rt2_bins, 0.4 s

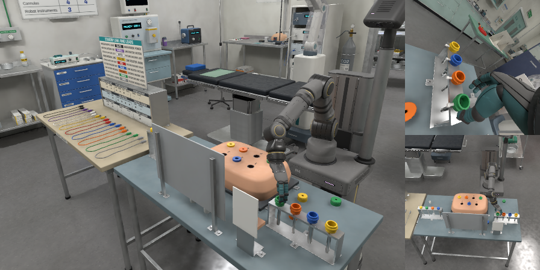R 552 108 142, 0 0 -100, 71 71 0, 51, tips 13 7 105, 20 71 105, 5 71 105. Base. Camera 1308 581 757, -60 -69 -40, -74 67 -4

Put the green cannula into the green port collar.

0 127 127 115 128 128 128 139 128 131 128 128 124 128 128 124 128 128 128 128
